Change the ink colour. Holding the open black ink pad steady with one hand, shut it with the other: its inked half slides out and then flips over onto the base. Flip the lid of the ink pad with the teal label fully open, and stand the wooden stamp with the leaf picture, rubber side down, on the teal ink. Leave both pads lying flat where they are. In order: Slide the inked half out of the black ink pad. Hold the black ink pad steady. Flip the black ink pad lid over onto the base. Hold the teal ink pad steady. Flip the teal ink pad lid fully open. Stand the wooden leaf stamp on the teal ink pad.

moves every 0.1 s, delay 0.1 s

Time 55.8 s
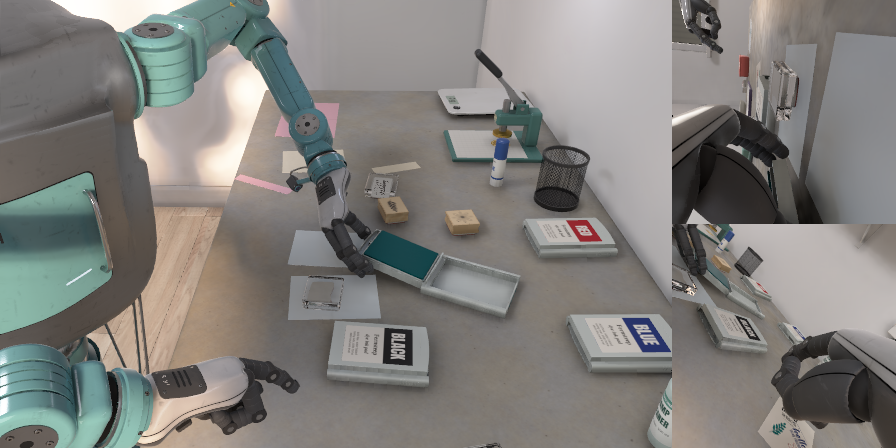C533 R478625348530594517582466545000t533578595i529610621m505540564e383561301 L511640445560577479519512598078t515500624i521407626m504405625e455563527

L493498504502500512500t499500500i500499500m500501500
L495495504503500515500t500502500
L497491503504500517500
L499481501504500518500
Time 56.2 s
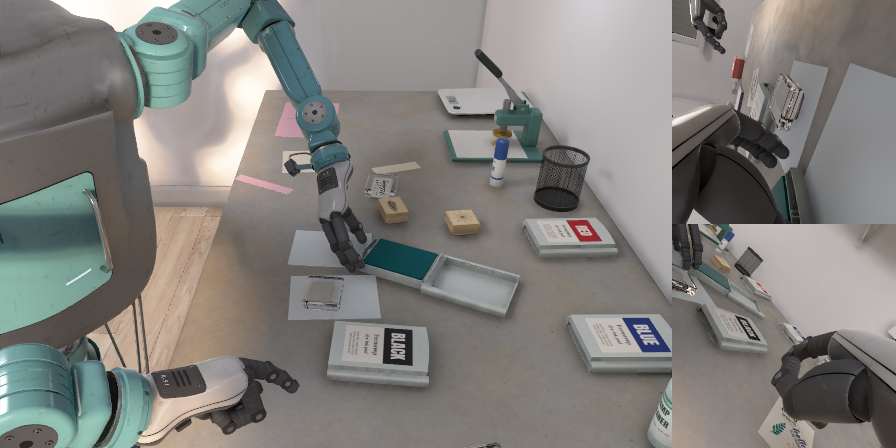C533 R478625347530594516582466545000t533578595i529610621m505540564e383561301 L508638447543589483516511598077t515498625i521407626m504406625e460554525

L501474500504500518500t500501500
L501481499502500511500
L501493499501500504500
L501499500
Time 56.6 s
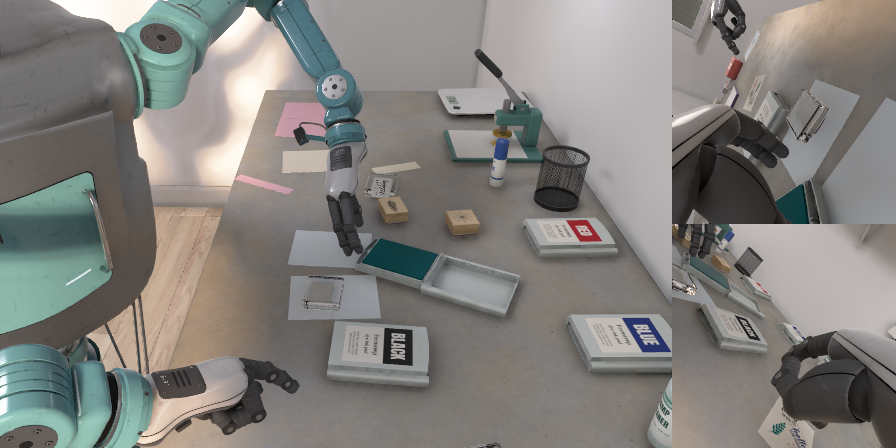C533 R478625347530594516582466545000t533578595i529610621m505540564e383561301 L507631447527595486514510598078t515499625i521406626m504406625e463547522

hold
hold
L509496516501495504500
L518491533502491508500
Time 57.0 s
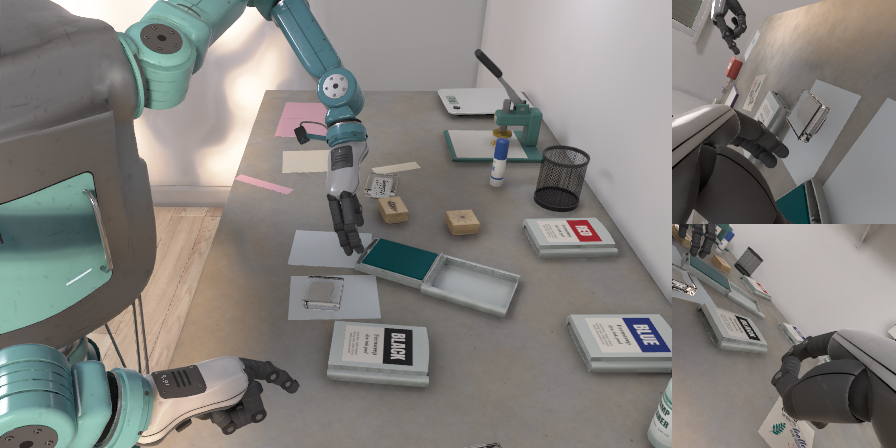C533 R478625347530594517582466545000t533578595i529610621m505540564e383561301 L509630449525596488512509599078t515499625i521406626m504406625e462546522

L522490540503489510500e491494501
L522493540503488510500e497493499
L523497540503488510500e500501500
L523501540504489510500e503508501
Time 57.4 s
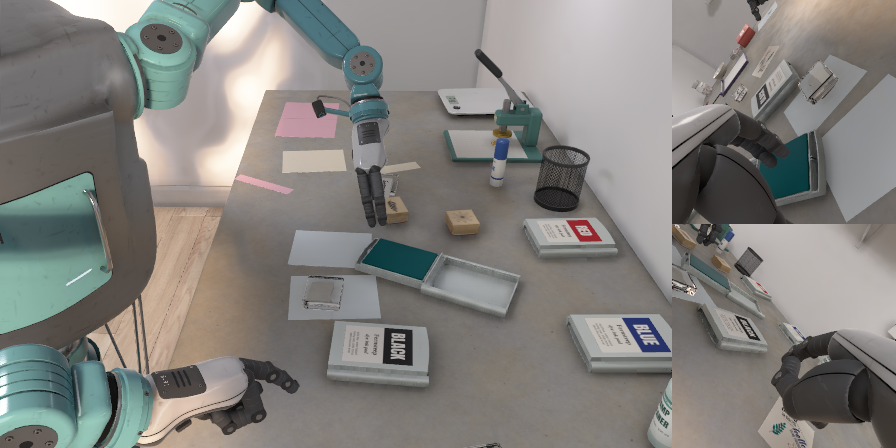C533 R478625347530594517582466545000t533578595i529610621m505540564e383561301 L518627467513599495494506600078t515499625i521406626m504406625e460545523

L522505540504489511500e509508499
L521506537504489510500e512505497
L513504524502493506500e509502498
hold
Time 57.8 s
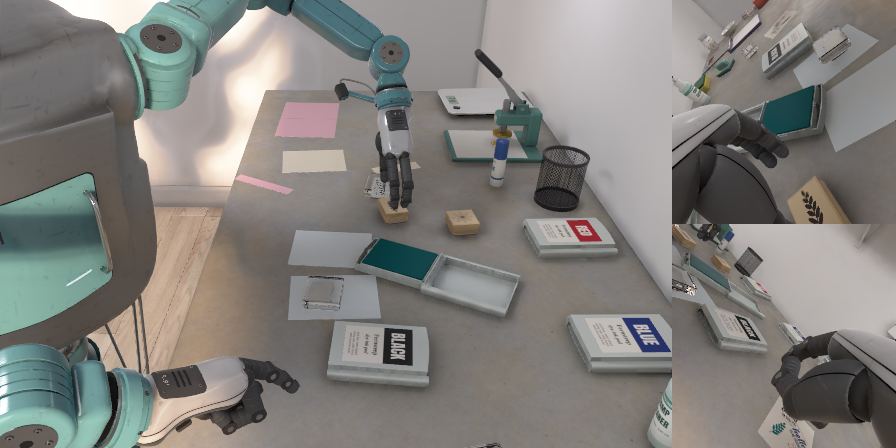C533 R478625348530594516582466545000t533578595i529610621m505540564e383561301 L525629481499600500480500598078t515499625i521406626m504406625e464548522

L500501501
hold
hold
L500508498500499500500t500496500i500503500m500505500
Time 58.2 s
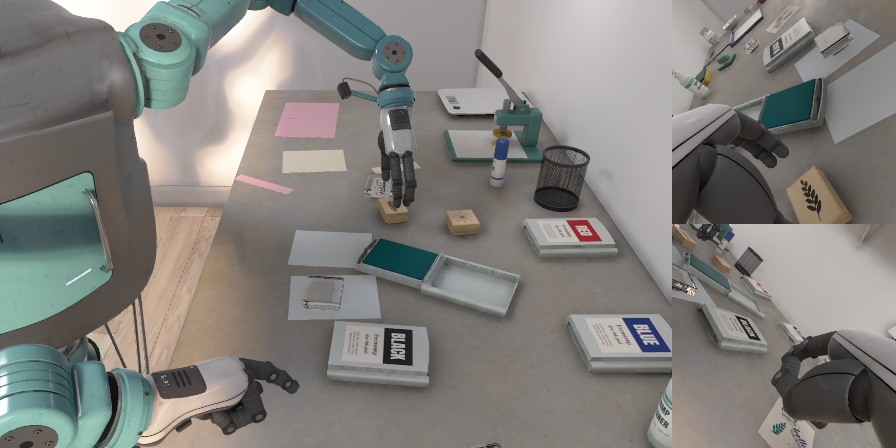C533 R478625347530594517582466545000t533578595i529610621m505540564e383561301 L525629481499600500480500598078t515499625i521406626m504406625e464548522

L500515497500498500500
L500518497t500496500m500505500
L500517499i500503500m500502500
L500516500t500494500i500503500m500502500
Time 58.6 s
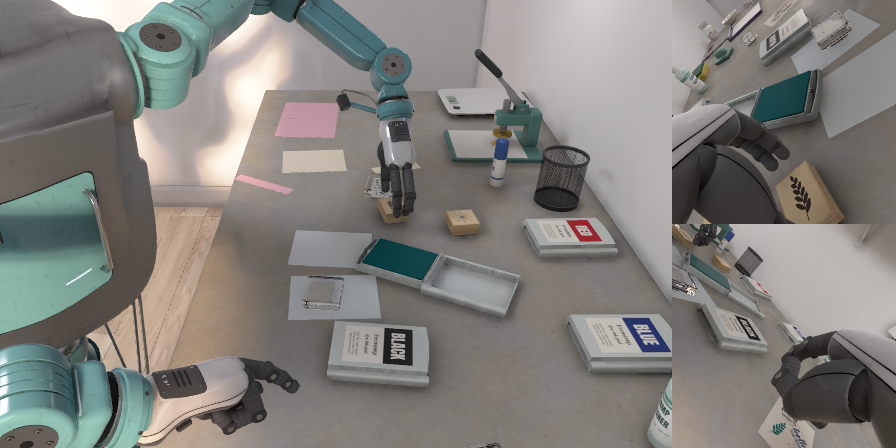C533 R478625348530594517582466545000t533578595i529610621m505540564e383561301 L525636480499600500478500598070t515495625i521410626m504411625e466551522

L500513500t500499500i500500499m500501500
L500508500t500497500i500501500m500502500
Lt500502500m500499500
L500500500i500501500m500499500
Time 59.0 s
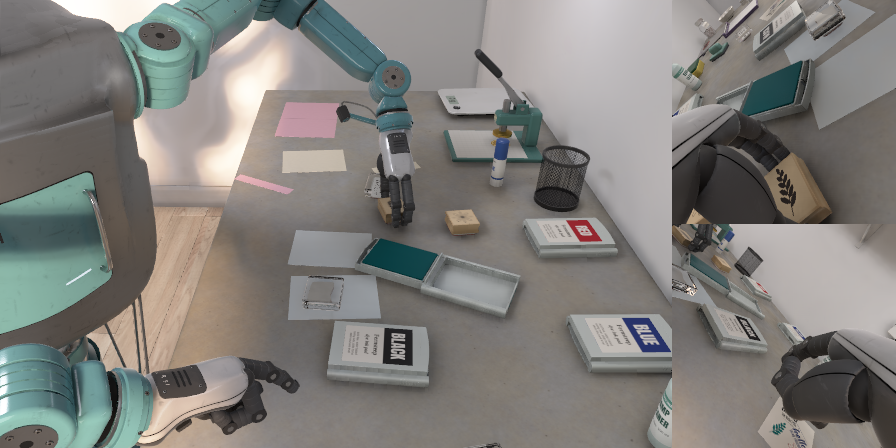C533 R478625347530594516582466545000t533578595i529610621m505540564e383561301 L525640480499600500478500598067t515494625i521412626m504412625e467553522

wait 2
Lt500495500i500504500m500506500
L500500501t500489500i500510500m500511500
Lt500489500i500512500m500512500
Lt500501500i500503500m499500500
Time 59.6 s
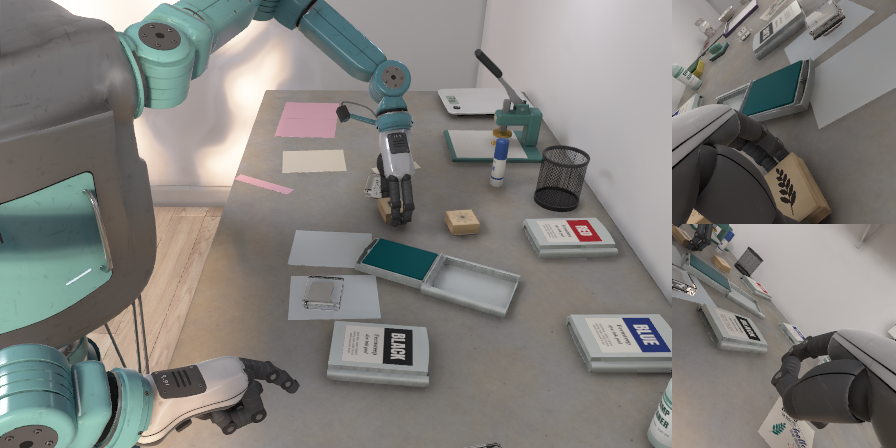C533 R478625347530594517582466545000t533578595i529610621m505540564e383561301 L525640481499600500478500598053t515488625i521420625m504420625e467553522

Lt500498500m500499500
Lt500491499i500502500m500501499
Lt500487498i500506499m500504499
L500496500i500507499
L500490500t501488499i500510499m500507499
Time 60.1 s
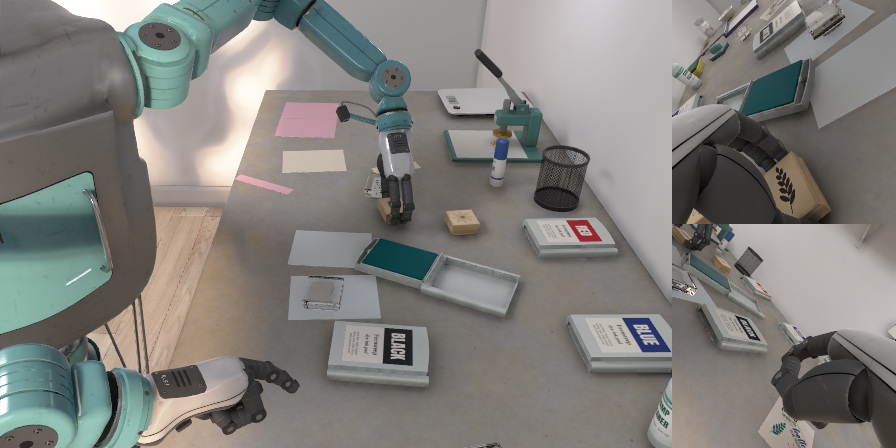C533 R478625348530594517582466545000t533578595i529610621m505540564e383561301 L525640481499600500478500598052t515486624i521419625m504419625e467552522

L499481494i500510499
L499473482t501487499
L500474468
L500485455
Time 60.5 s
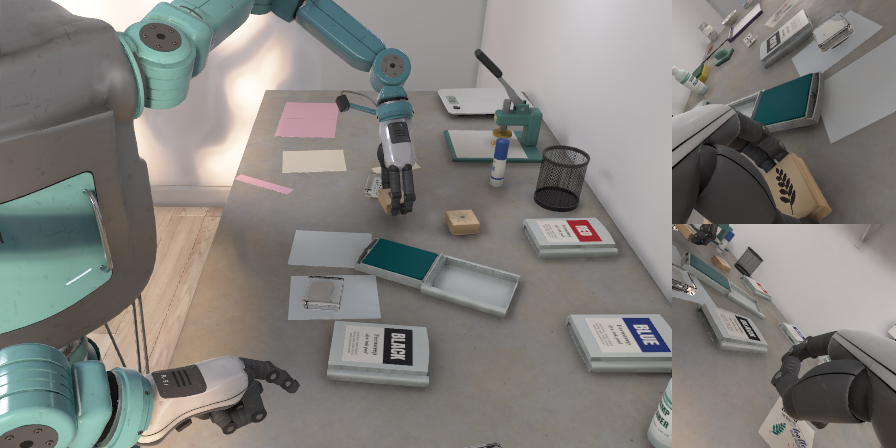C533 R478625348530594516582466545000t533578595i529610621m505540564e383561301 L525631476500600500478500598051t515487624i521421625m504420625e466548521

L500495447
L500499445
L499503447
L499509452
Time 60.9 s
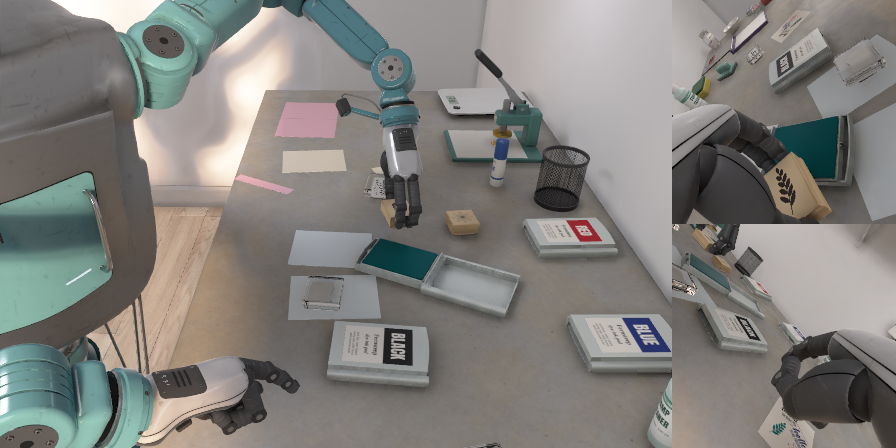C533 R478625347530594516582466545000t533578595i529610621m505540564e383561301 L525629454499600500478500598051t515487624i521421625m504420625e476546516

L500511464
L500506482
hold
hold
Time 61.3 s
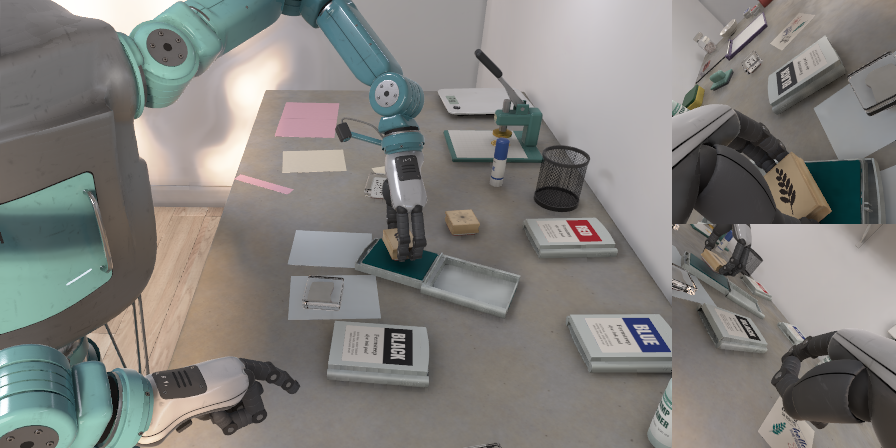C533 R478625347530594516582466545000t533578595i529610621m505540564e383561301 L525632442499600500478500598051t515487624i521421625m504420625e482548512

hold
L500505500
L500508500
L500509500
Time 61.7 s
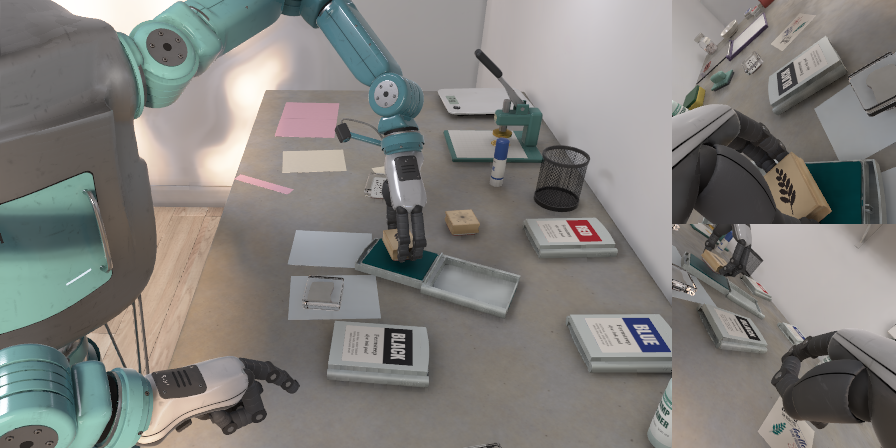C533 R478625348530594517582466545000t533578595i529610621m505540564e383561301 L525633442499600500478500598051t515487624i521421625m504420625e482549512

L501507500
hold
L500501500
hold
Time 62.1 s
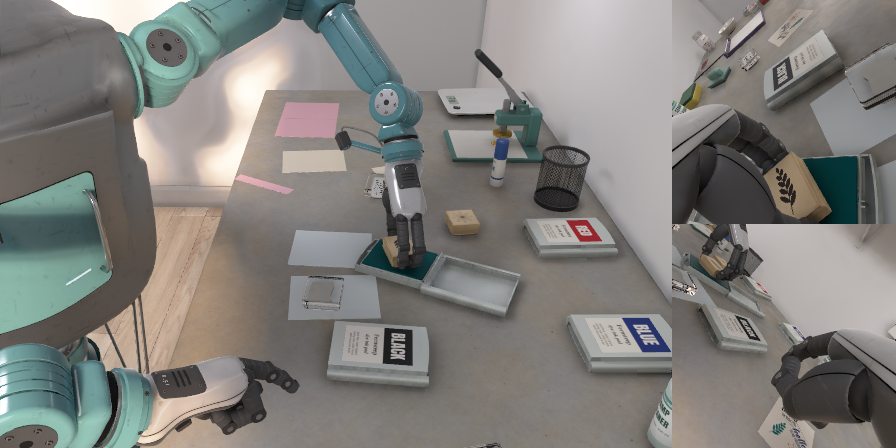C533 R478625347530594517582466545000t533578595i529610621m505540564e383561301 L525635442500600500478500598051t515487624i521421625m504420625e483550512

hold
Lt500493500i500504500m500502500
Lt501500500i500501500m500501500
L500501500501499500500t500501500i500499500m500499500
Lt500501500i500498500m500498500
L500500501500500500500t500502500i500497500m500497500
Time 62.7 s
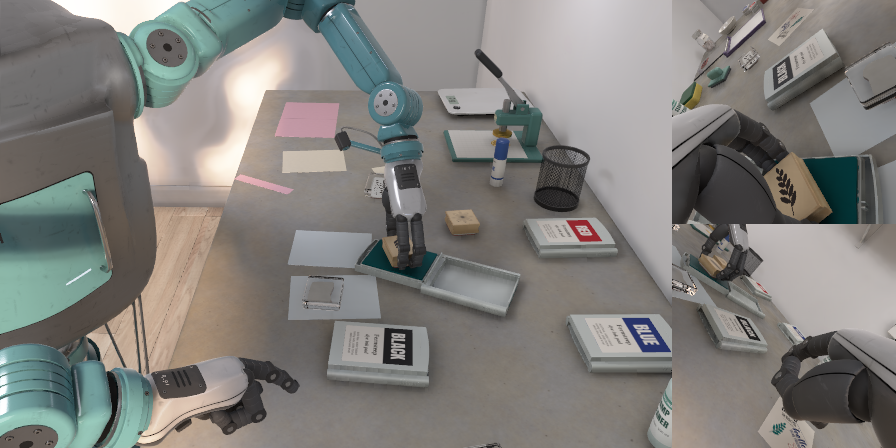C533 R478625347530594517582466545000t533578595i529610621m505540564e383561301 L525635442500600500477499597055t516489625i521419625m504419625e483549512

Lt500502500i500497500m500497500
Lt500508500i500492500m500492500
Lt500509500i500490500m500490500
hold
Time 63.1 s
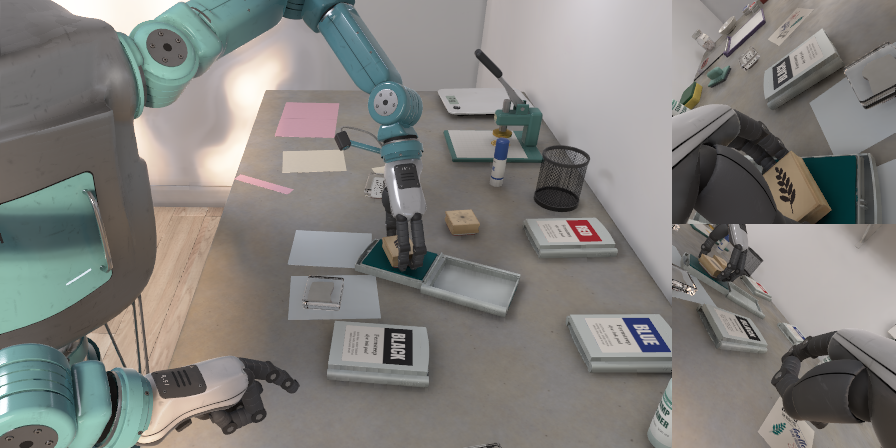C533 R478625347530594517582466545000t533578595i529610621m505540564e383561301 L525635442500600500478500597069t515495625i521412625m504412625e483549512

hold
hold
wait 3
L500493500t500506500i500494500m500494500
L500483500t500511499i500488500m500488500
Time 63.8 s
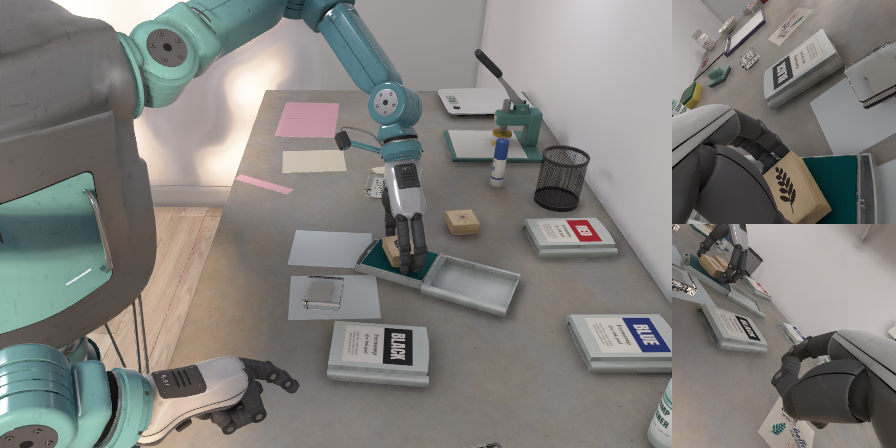C533 R478625348530594517582466545000t533578595i529610621m505540564e383561301 L525635442500600500478500597077t515499625i521408625m504408625e483549512

L500471500t500512498i500488499m500487500
L498463502
L494462510
L490466519
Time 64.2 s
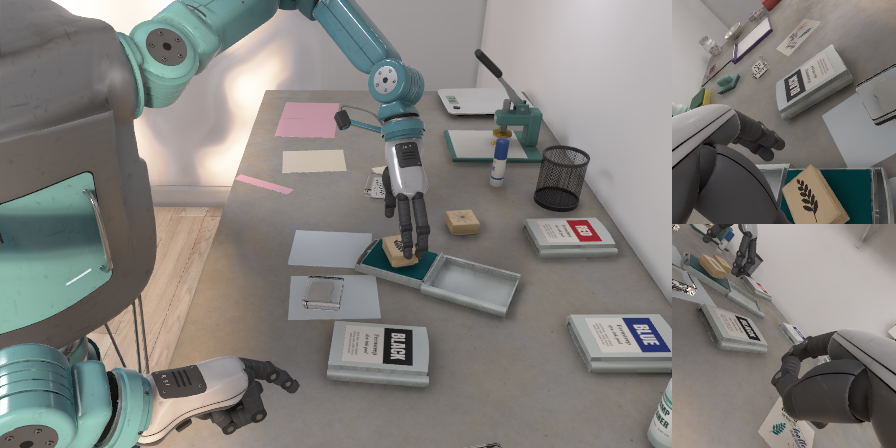C533 R478625347530594517582466545000t533578595i529610621m505540564e383561301 L524622443500600500478500597096t515511623i522395624m504394625e476543515

L487471526
L485476530
L483479533
L484481531
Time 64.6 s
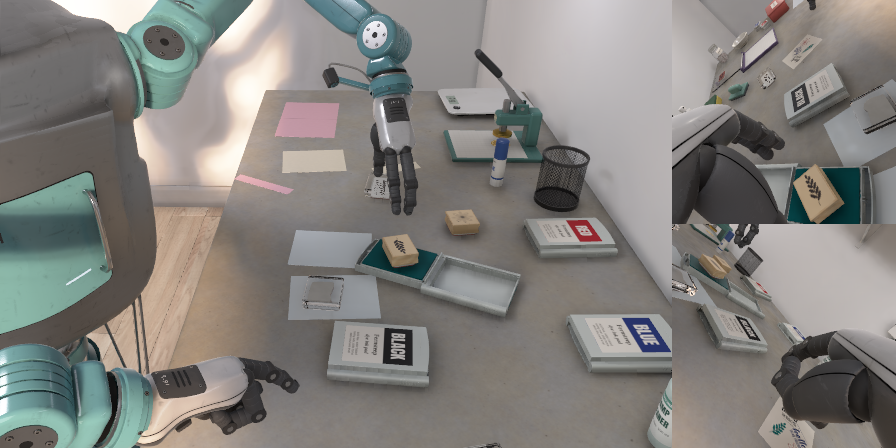C533 R478625348530594517582466545000t533578595i529610621m505540564e383561301 L519611454500600500477500597096t515512623i521395624m504394625e461539520

L490489520
L496496507
L500500501
hold
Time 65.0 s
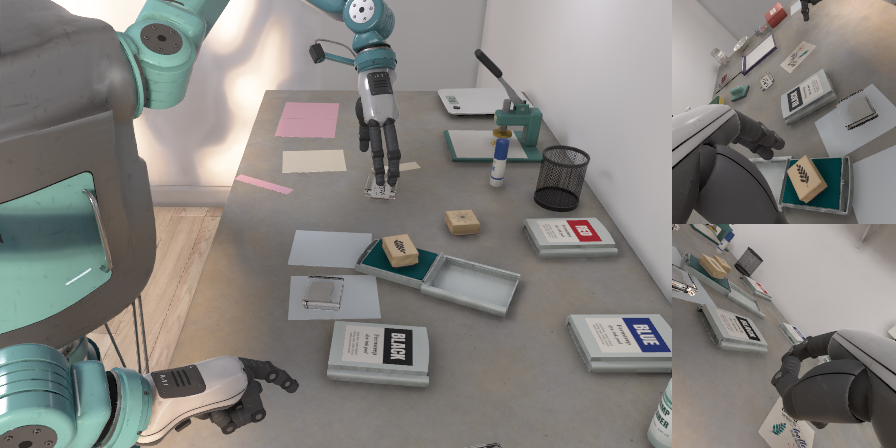C533 R478625347530594517582466545000t533578595i529610621m505540564e383561301 L515606461500600500478500597096t515512623i521395624m504394625e455539522

hold
hold
hold
hold
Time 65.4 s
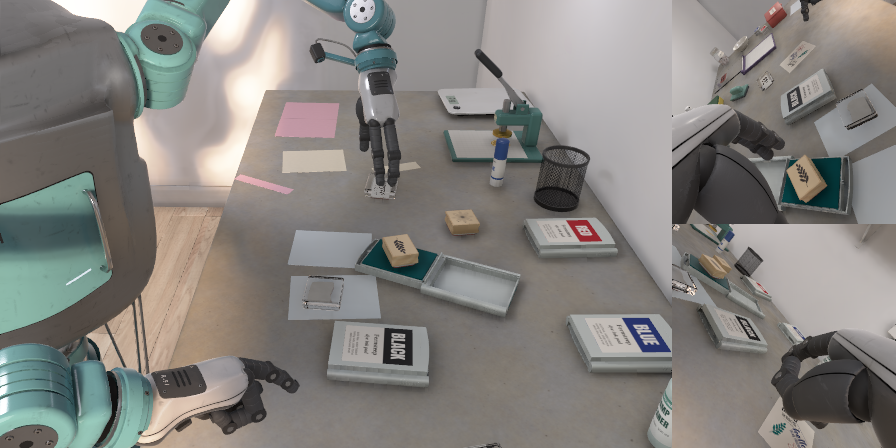C533 R478625348530594517582466545000t533578595i529610621m505540564e383561301 L515606461500600500478500597096t515512623i521395624m504394625e455539522

hold
hold
hold
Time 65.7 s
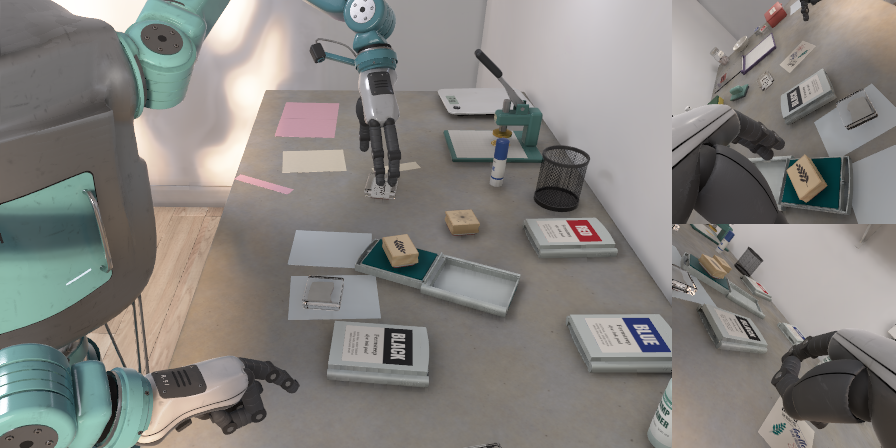C533 R478625348530594517582466545000t533578595i529610621m505540564e383561301 L515606461500600500478500597096t515512623i521395624m504394625e455539522

hold
hold
hold
hold
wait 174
done
